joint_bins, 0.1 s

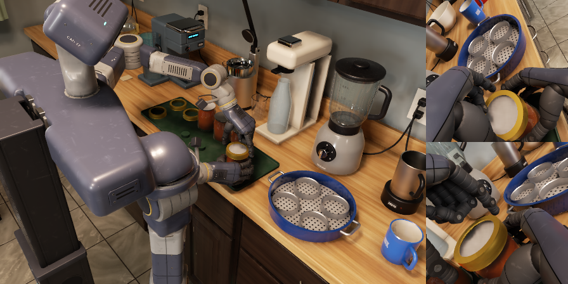R joints -89 2 39 102 -70 -67 148, 483 -5 73, 85 43 -31, 45 -89 0, 63, tips 15 6 125, 21 83 125, 4 85 126, -12 86 122, -28 82 109. L joints 29 93 -94 90 104 -52 -19, 479 -5 124, 0 1 -100, -26 96 2, 58, tips 14 3 125, 15 -97 126, 6 -43 74, -10 -40 66, -22 -39 59. Torso joints 630. Base. Camera -192 -668 841, 52 61 -60, 77 -64 2

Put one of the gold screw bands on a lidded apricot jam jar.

128 128 128 128 128 128 128 128 128 128 128 128 128 128 128 128 128 128 128 128 128 128 128 127 139 120 138 106 137 178 155 128 128 128 128 128 128 128 128 128 128 128 128 128 128 128 128 128 128 128
